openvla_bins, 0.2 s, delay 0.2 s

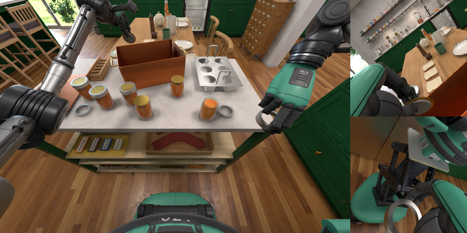R 268 6 326, 0 62 79, -49 69 -54, 63, tips 15 7 124, 24 86 125, 6 85 125, -10 43 56, -22 42 51. L -224 -393 544, 0 17 99, 6 98 -17, 0, tips 15 -39 124, 24 -52 126, 6 -53 125, -10 -42 56, -22 -42 51. Base. Head 0 43. Camera 416, 0 -61 -79

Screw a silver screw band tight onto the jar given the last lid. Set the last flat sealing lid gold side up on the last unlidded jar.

128 120 118 128 128 128 128 128 128 128 128 128 128 128 128 128 128 128 128 128 128 128 130 122 118 128 127 129 0 128 128 128 128 128 128 128 128 128 128 128 128 128 128 128 128 128 128 128 128
